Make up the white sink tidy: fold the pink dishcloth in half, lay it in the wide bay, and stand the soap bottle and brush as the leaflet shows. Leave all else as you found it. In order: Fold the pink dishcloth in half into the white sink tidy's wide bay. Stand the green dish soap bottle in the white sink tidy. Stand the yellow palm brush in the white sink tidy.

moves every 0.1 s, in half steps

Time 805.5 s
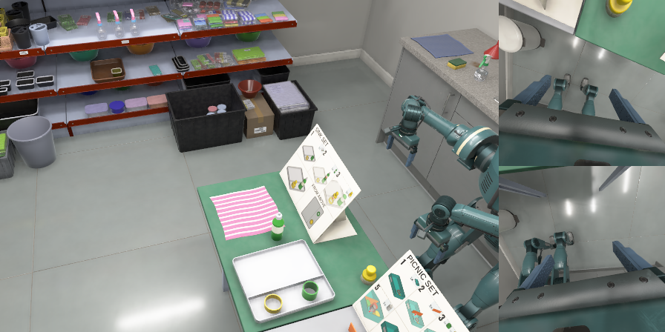C542 R665795595501600500457500590110e693773656 L666813490501600499457501590110e724744444

R500500500500500500460 L500500500500500500460
R502500494500500500460e494502498 L506500500500500500460
R502502484500500500460e486500492 L515498498500500500460e503496497
R502502476500500500460e477502486 L519498497500500500460
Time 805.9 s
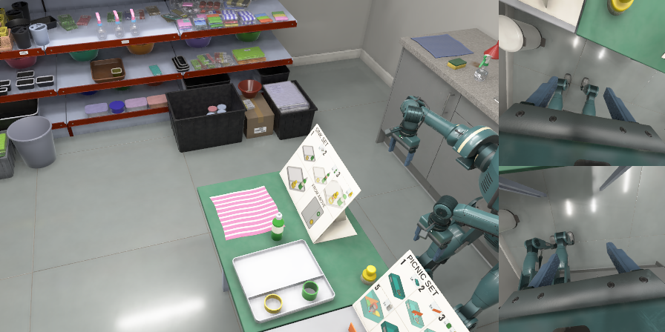C542 R666795593501600500457500590084e692773655 L668812489501600499457501590083e725743443

R503500474500500500460e475502483 L521498497500500500460e505496495
R505500474500500500460e474502483 L521498497500500500462
R506502454e459504468 L541496492e508498492
R510504424e434504445 L565492488e543484462
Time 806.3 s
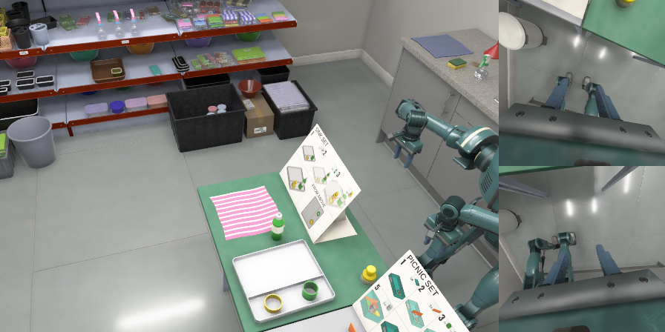C542 R667796584501600500457500590048e685774651 L675812489501600499457502590047e729742440

R513504402e420502425 L584492487e555480455
R516506399e424490420 L588492486e559482456
R517506397e435474419 L588492488e558486459
R514506398e445460419 L588490488e560488462
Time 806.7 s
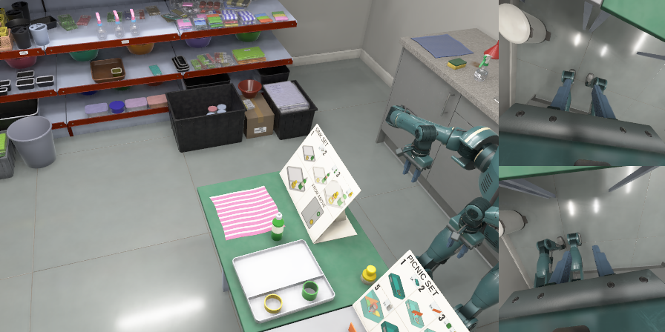C542 R670797563500600501457500590040e670771634 L694810486500600499457501590040e740738431

R514506400e455452420 L586490487502498501500e561492464
R515506405e467446423 L584492487e563494467
R511504420e476456434 L569494489
R507502442 L550496492
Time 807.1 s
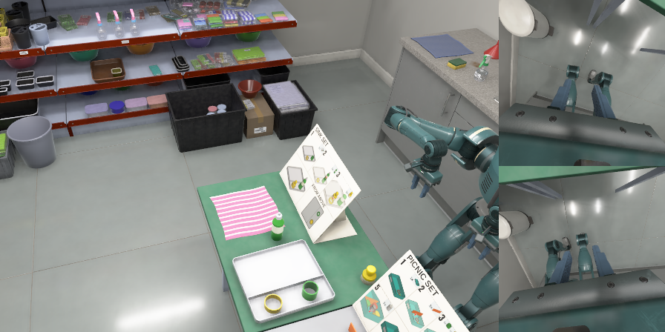C542 R673798544500600501457499590040e662761617 L710808483499600500457499590040e753737424

R504502468 L528498497
hold
R501500498 L502500501
hold
hold
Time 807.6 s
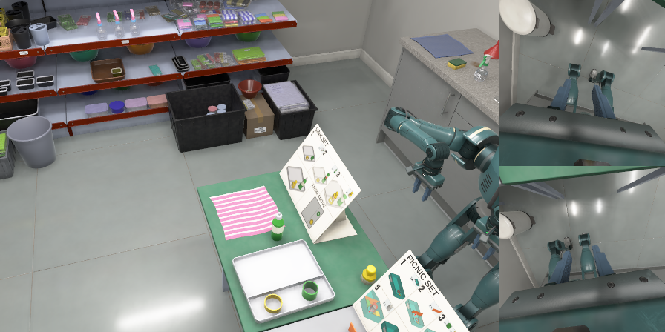C542 R673798541500600500457500590040e660760613 L712808483500600500457500590040e756737423

hold
B500498499
B500496498
B500493497
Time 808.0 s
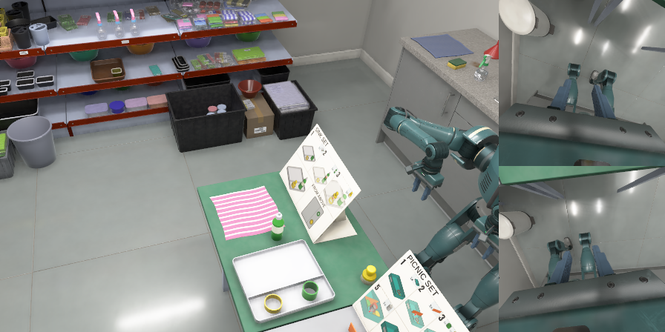C542 R673798543500600500457500590040e660760614 L712808484500600500457500590040e755737423

B500492496
B501490495
B501488495
B501486494
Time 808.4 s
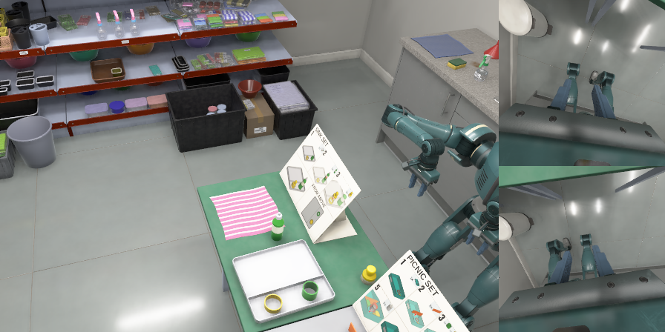C542 R670798548500600500459500591040e659760619 L709808489500600500458500591040e752737427

B500484493
R500500500499500502500 B500482492
B501480491
B501479490
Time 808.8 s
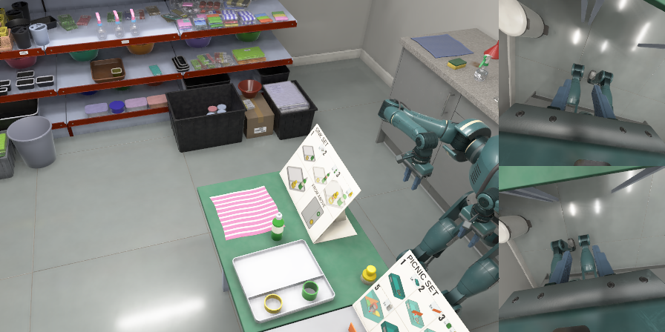C542 R667798558500600500461500592040e658760628 L704808497500600500460500592040e746737434

B501477489
B501476489
B501474489
B501472488
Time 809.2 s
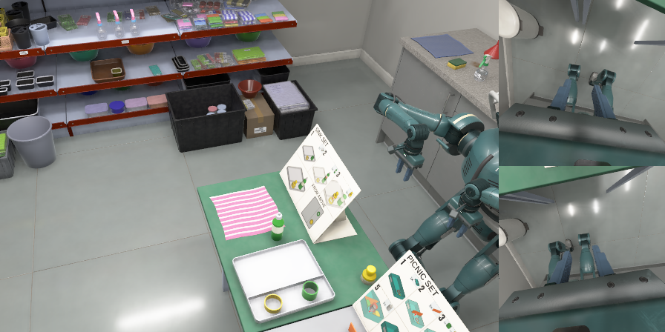C542 R663798570500600500464500593040e656760641 L697808509500600500464500593040e737737444

B501470486
B501470486
B501469485
B501467485
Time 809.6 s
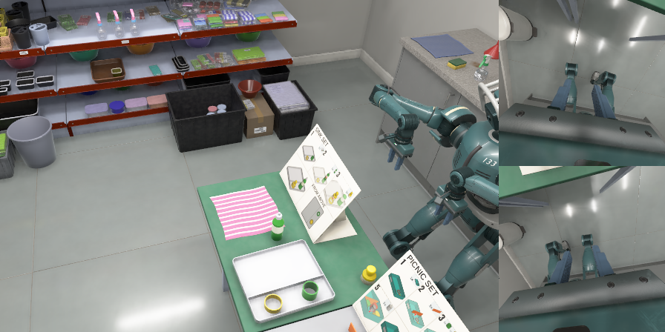C542 R658798586500600500468500595040e654760657 L690808523500600500468500595040e727737457

B501465484
B501464484
B501463483
B501463483
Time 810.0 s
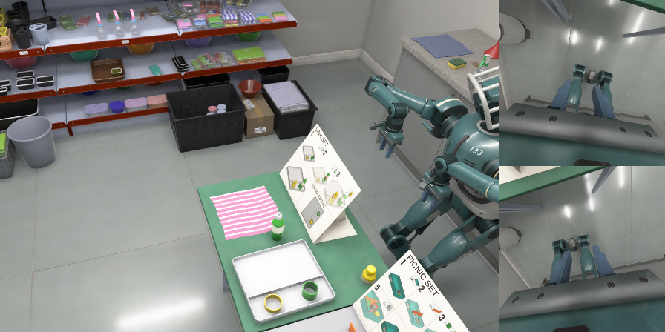C542 R653798606500600500473500596040e653760676 L682808541500600500472500596040e716737473

B501462483
B501461483
B501460482
B501460481
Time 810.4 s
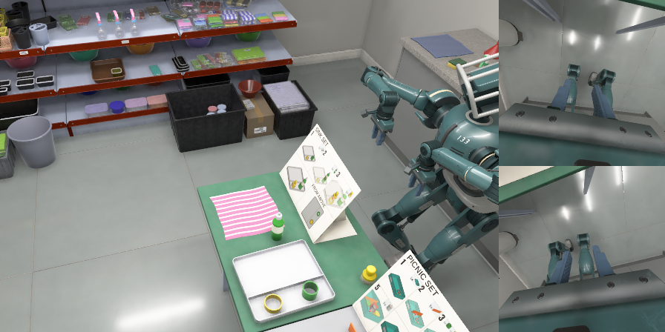C542 R649798627500600500478500597040e653760697 L675808561500600500477500597040e706737490

B501459481
B501459481
B501458481
B501458481
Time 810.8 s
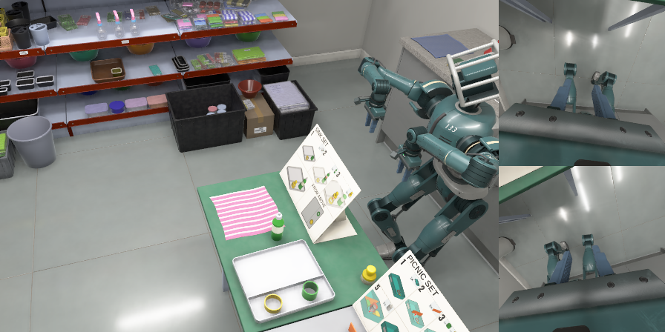C542 R646798649500600500483500599040e654760719 L668808582500600500483500599040e695737510

B501458481
B501458481
B501458481
B501458481
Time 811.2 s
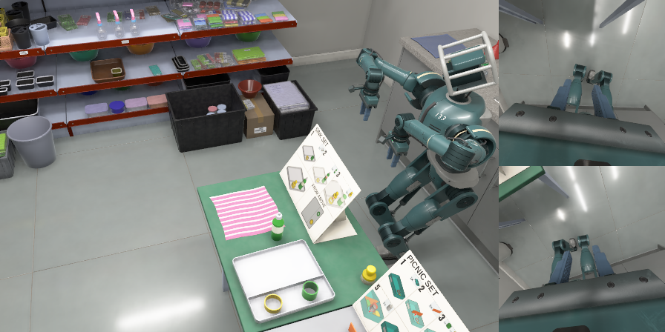C542 R644798672500600500489500599040e656760741 L663808603500600500488500599040e685737530

B501459481
B501459481
B501460482
B501460482
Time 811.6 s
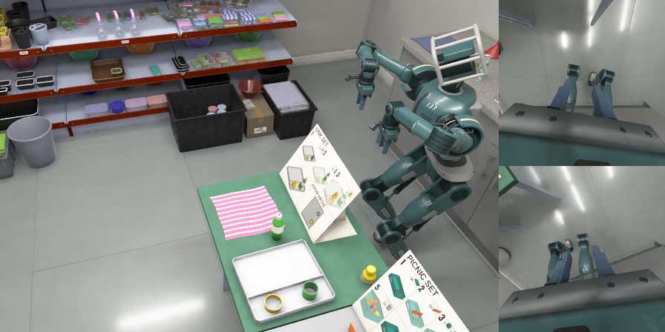C542 R644798694500600500494500600040e659760762 L658808625500600500494500600040e677737550

B501460482
B501461482
B501462483
B501463483
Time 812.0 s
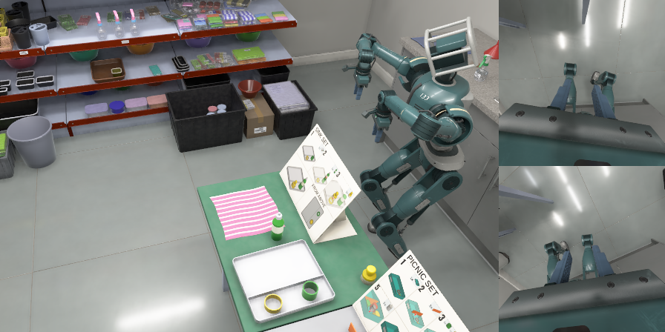C542 R645798715500600500499500600040e663760783 L655808645500600500499500600040e670737570

B501464484
B501465484
B501466485
B501468485
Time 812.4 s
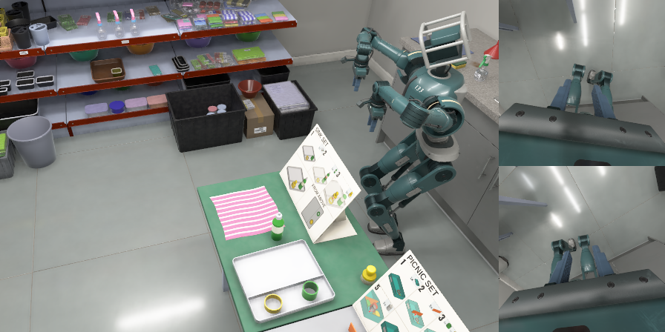C542 R646798734500600500504500600040e668760801 L654808663500600500504500600040e665737588

B501469485
B501470486
B501471487
B501473488
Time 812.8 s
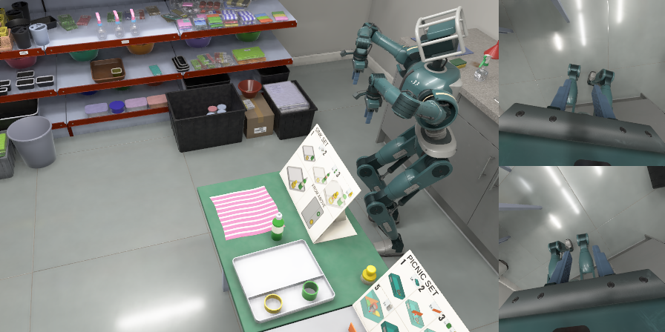C542 R648798750500600500508500600040e673760816 L653808679500600500508500600040e661737604

B501475489
B501476489
B501477490
B501479490
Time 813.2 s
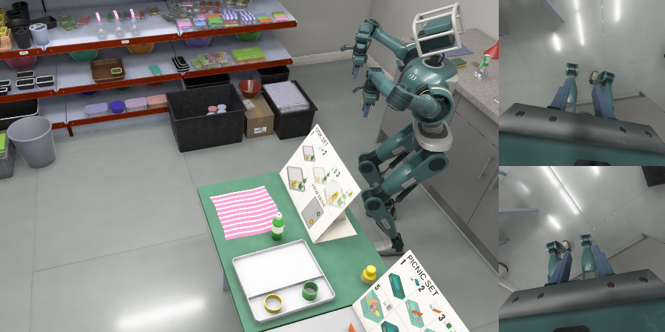C542 R650798762500600500511500599040e677760829 L653808692500600500511500599040e658737616

B501482491
B500484492
B500485494
B500487494
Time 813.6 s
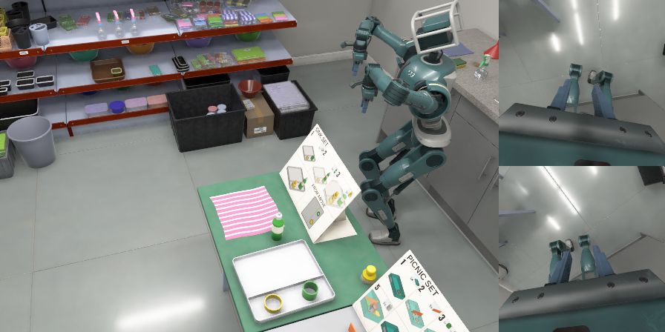C542 R652798771500600500513500599040e681760837 L653808700500600500513500599040e656737625

B501489495
B501491496
B500492497
B500494497
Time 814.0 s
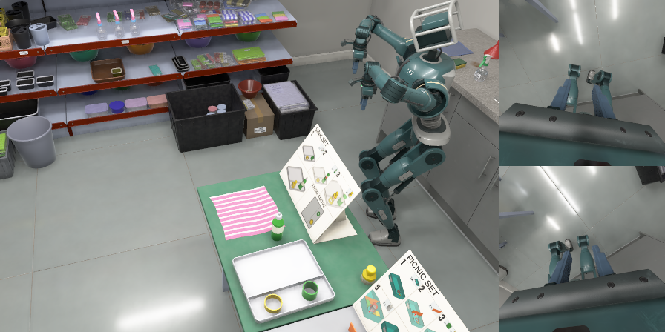C542 R653798776500600500515500599040e682760842 L653808705500600500514500599040e655737630

hold
hold
B502499501
B504498503
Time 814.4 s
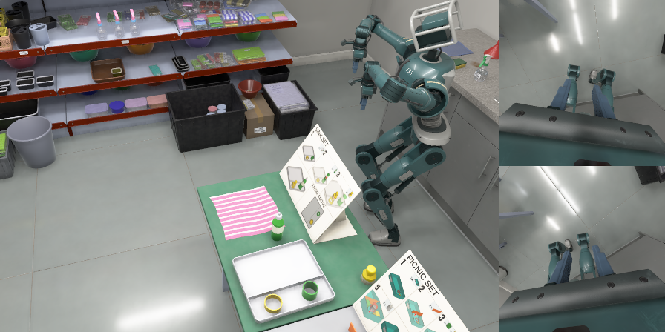C542 R653798776500600500515500599040e683760843 L653808706500600500514500599040e655737632

B508496505
B511495507
B515493509
B518492511
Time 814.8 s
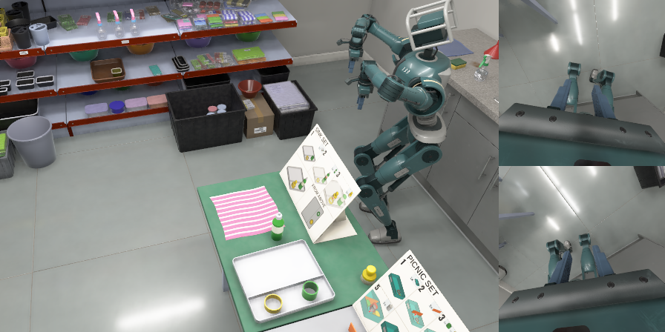C542 R647798778500600500512500599040e676760845 L648808707500600500512500599040e653737633

B521490513
B523489515
B526488516
B530487518
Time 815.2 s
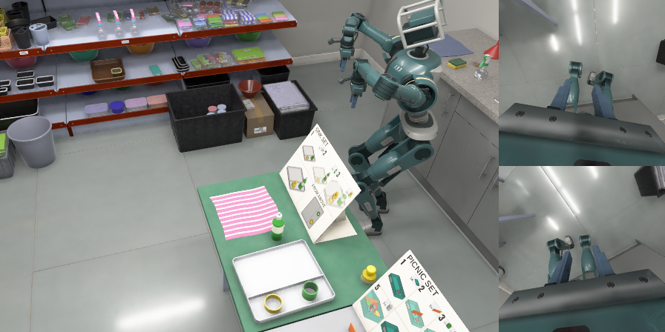C542 R635798780500600500508500600040e662760848 L640808709500600500508500600040e648737635

B533486520
B536484522
B539483524
B542482526
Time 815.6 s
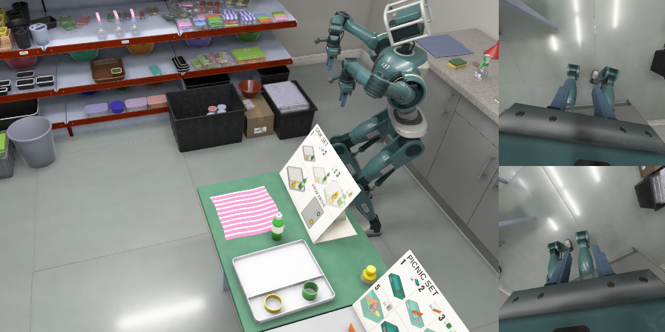C542 R617798782500600500501500600040e640760851 L626808712500600500501500600040e640737638

B544481527
B547480529
B549479531
B552478532
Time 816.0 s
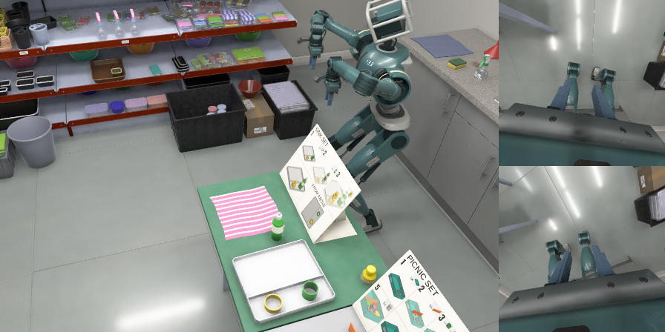C542 R593798783500600500492500600040e611760854 L609808714500600500492500600040e629737641

B554477533
B556476535
B558475536
B561474537
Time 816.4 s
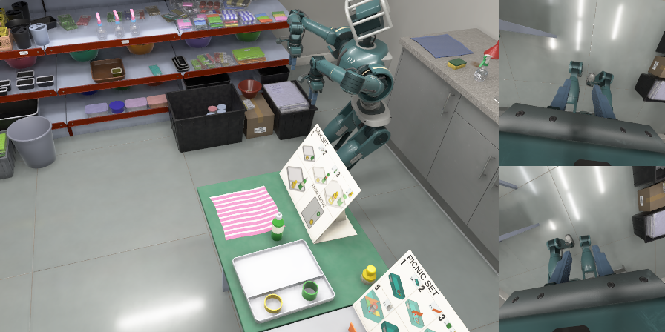C542 R565798781500600500482500598040e577760854 L588808714500600500482500598040e616737644

B563473538
B564473539
B566473541
B566473541
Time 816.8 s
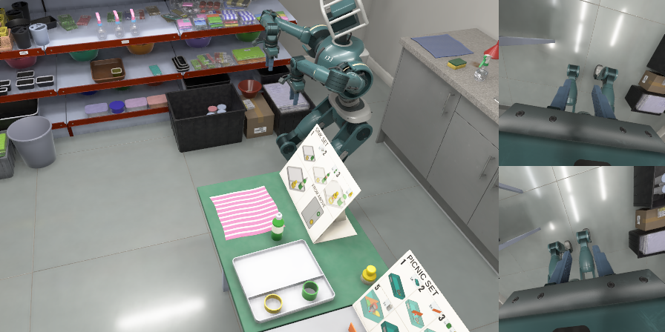C542 R534798776500600500471500596040e537760850 L564808712500600500470500596040e600737646

B568471542
B569471542
B570471543
B572470544
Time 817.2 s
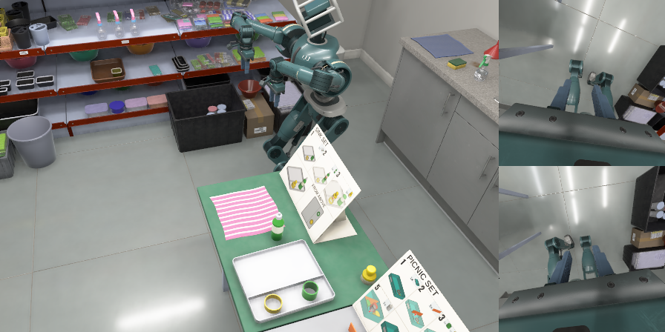C542 R502798766500600500459500591040e496760840 L539808706500600500459500591040e584737645

B572470544
B572470544
B573470545
B572470545
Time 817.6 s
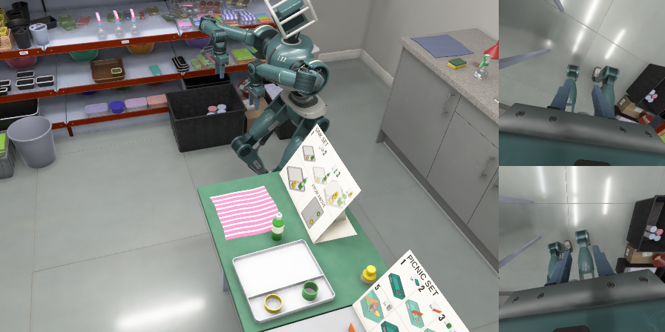C542 R469798752500600500447500585040e454760824 L514808697500600500447500585040e566737643

B573470545
B572470544
B572470544
B572470544
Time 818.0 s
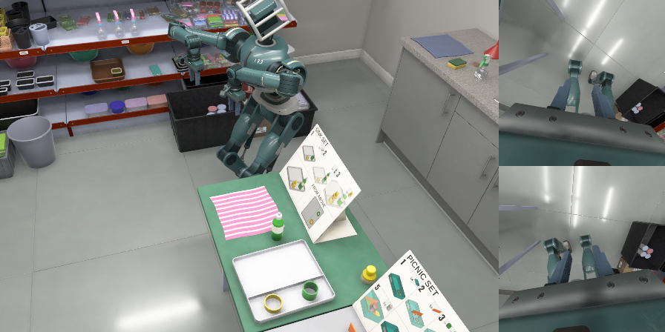C542 R439798733500600500437500577040e414760803 L491808685500600500436500577040e549737638

B572470544
B570470543
B570471543
B569471542
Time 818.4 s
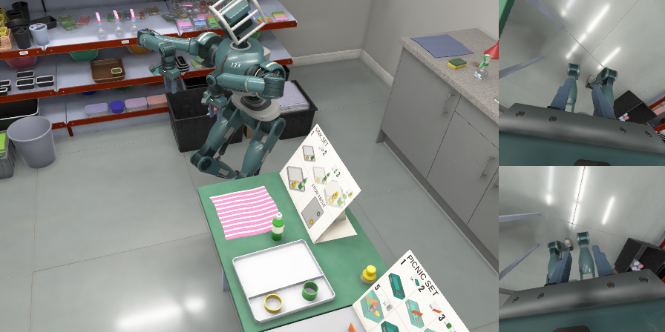C542 R412798711500600500427500569040e378760777 L469808671500600500427500568040e534737631

B567472541
B566472541
B565473540
B564473539
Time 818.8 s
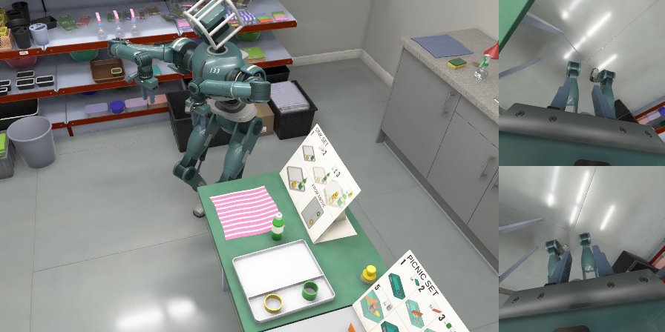C542 R389798688500600500420500560040e348760749 L451808654500600500419500559040e520737623

B562474538
B560475537
B557476535
B555476534
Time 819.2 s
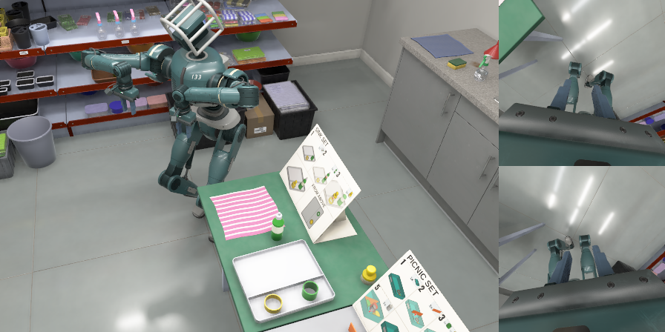C542 R372798665500600500414500551040e323760720 L437808638500600500414500550040e508737614

B553477532
B551478531
B548479530
B546480529
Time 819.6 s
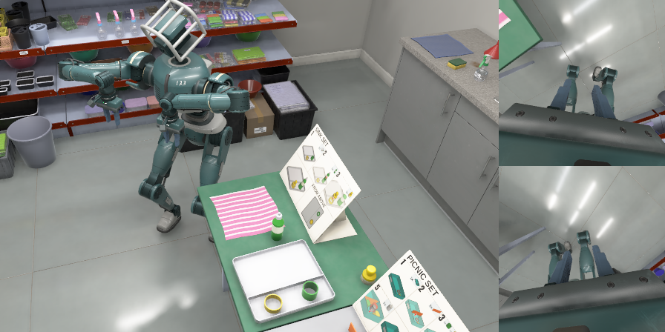C542 R358798644500600500409500542040e305760694 L426808623500600500409500542040e499737605

B543481527
B541482525
B538484523
B535485522
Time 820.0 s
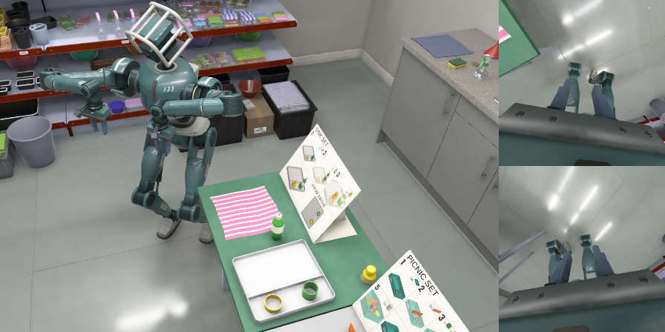C542 R349798626500600500407500536040e292760672 L418808610500600500406500535040e492737598

B531486520
B529487518
B526488516
B523490514
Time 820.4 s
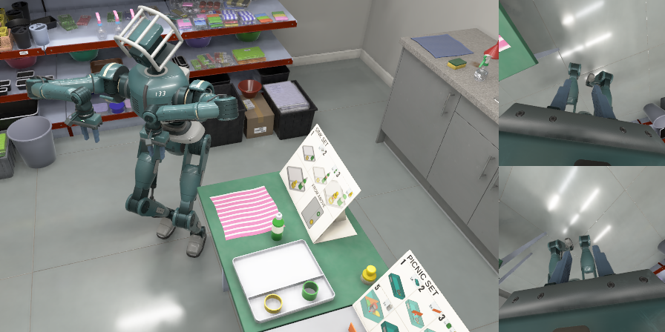C542 R344798613500600500405500531040e284760655 L414808601500600500405500530040e488737592

B520491512
B516493510
B513494508
B510495506
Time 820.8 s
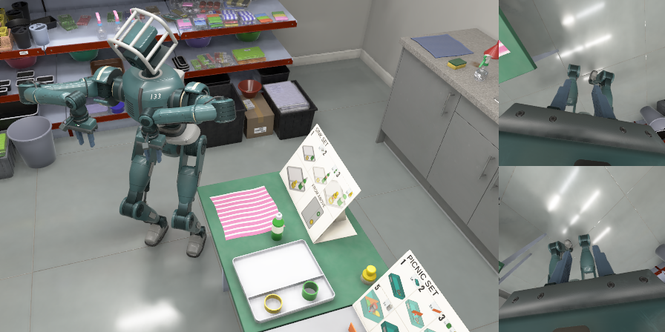C542 R341798606500600500404500528040e280760645 L411808596500600500404500528040e485737589

B507497504
hold
B501499502
B503498505
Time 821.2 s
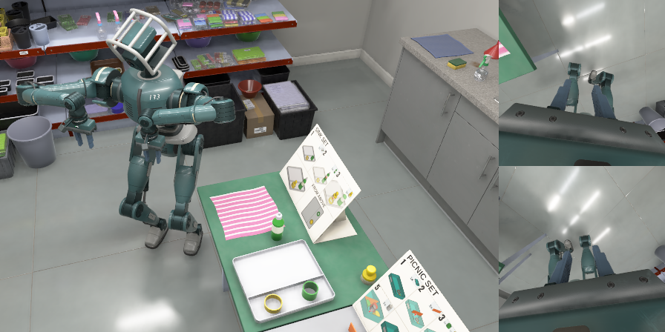C542 R341798604500600500404500527040e279760643 L411808595500600500404500527040e485737588

B506495511
B509493516
B512491522
B515489527
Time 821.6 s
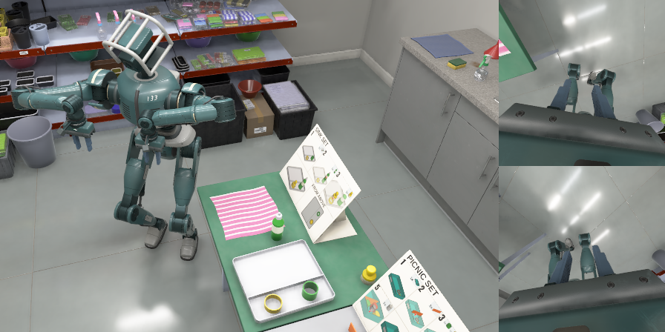C542 R341798598500600500403500522040e277760635 L411808593500600500402500522040e485737589

B518487532
B520485536
B523484541
B526482546
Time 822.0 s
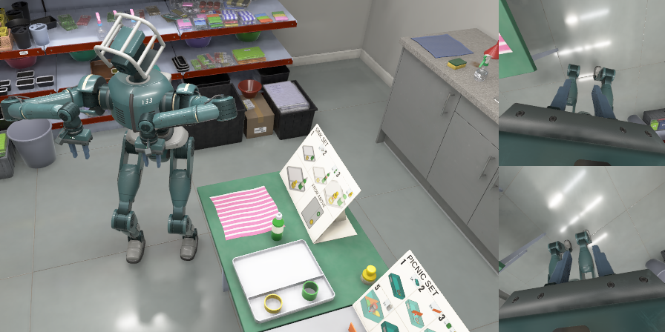C542 R341798585500600500401500511040e274760615 L412808587500600500401500511040e486737591

B529480551
B531478555
B533477559
B535476563
